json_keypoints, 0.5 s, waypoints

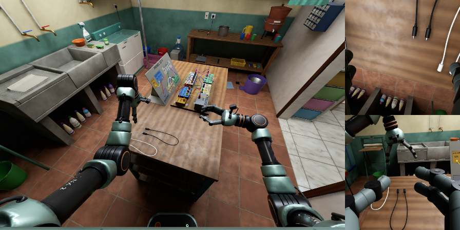R 555 -151 289, 31 95 -4, 95 -31 0, 32, tips 0 -25 145, 12 24 146, -12 24 146. L 657 196 206, 23 -1 -97, -94 26 -23, 126, tips 0 75 146, 12 -74 147, -12 -73 147. Base. Head 0 48. Camera 134 4 746, 67 0 -74, 0 -100 0
{"right": {"points": [518.4, -265.1, 294.1, 530.4, -143.0, 289.2, 580.1, -159.0, 289.0], "thumb": [0.0, -25.3, 145.4], "index": [11.5, 24.4, 146.2], "middle": [-11.5, 23.6, 146.3]}, "left": {"points": [629.0, 196.6, 322.4, 588.2, 214.5, 189.1, 725.4, 176.7, 222.1], "thumb": [0.0, 74.9, 145.6], "index": [11.5, -74.0, 146.8], "middle": [-11.5, -73.4, 146.9]}, "base": [0.0, 0.0, 0.000], "head": [0.001, 0.836]}

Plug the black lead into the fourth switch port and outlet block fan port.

{"right": {"points": [517.6, -266.6, 293.9, 529.5, -144.5, 289.3, 579.3, -160.6, 289.1], "thumb": [0.0, -24.6, 145.3], "index": [11.5, 24.5, 146.2], "middle": [-11.5, 23.7, 146.2]}, "left": {"points": [628.1, 194.9, 323.0, 587.8, 213.1, 189.8, 724.4, 175.3, 222.8], "index": [11.5, -74.4, 146.7], "middle": [-11.5, -73.8, 146.7]}, "base": [8.9, 40.2, -0.049]}
